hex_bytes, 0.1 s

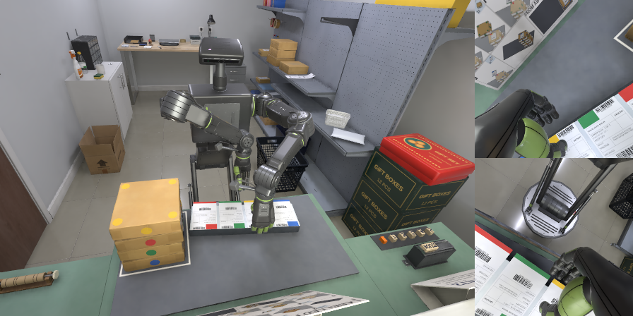R 48 685 759, 7 74 -67, -6 67 74, 46, tips 15 17 124, 21 77 125, 4 78 125, -12 78 122, -28 80 110. L 103 677 588, -6 82 57, -7 -57 82, 35, tips 15 -22 124, 21 -72 125, 4 -72 126, -12 -73 122, -27 -75 109. Base. Camera 1612, 4 57 82, 100 -6 0

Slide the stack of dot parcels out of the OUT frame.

7CD8348258008008008568008008008008008008008008008008008008008008008387DA837800800800A24800800800800800800800800800800800800800800800800800800
